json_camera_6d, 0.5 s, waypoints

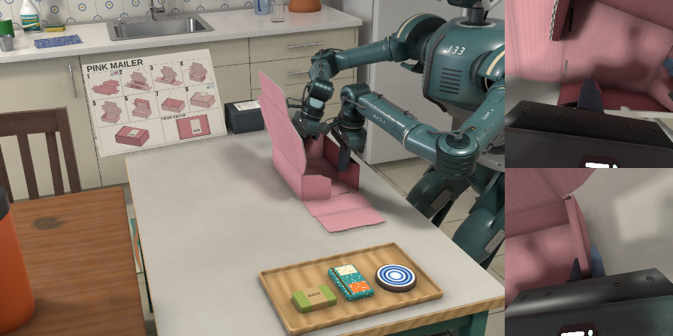R 126 -40 1664, -34 89 31, -28 -41 87, 9. L 240 -4 1495, -8 84 54, -27 -54 80, 0. Base. Camera 1515, -4 -90 -43
{"right": {"position": [0.126, -0.040, 1.664], "rotation": [-0.900, -0.205, -0.385, -0.277, -0.413, 0.868], "gripper": 0.009}, "left": {"position": [0.240, -0.004, 1.495], "rotation": [-0.960, 0.084, -0.266, -0.269, -0.539, 0.799], "gripper": 0.000}, "base": [0.000, 0.000, 0.000]}

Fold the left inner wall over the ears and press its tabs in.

{"right": {"position": [0.125, -0.037, 1.666], "rotation": [-0.905, -0.195, -0.379, -0.275, -0.413, 0.868], "gripper": 0.004}, "left": {"position": [0.223, -0.050, 1.406], "rotation": [-0.952, 0.053, -0.302, -0.272, -0.600, 0.752], "gripper": 0.000}, "base": [0.000, 0.000, 0.000]}
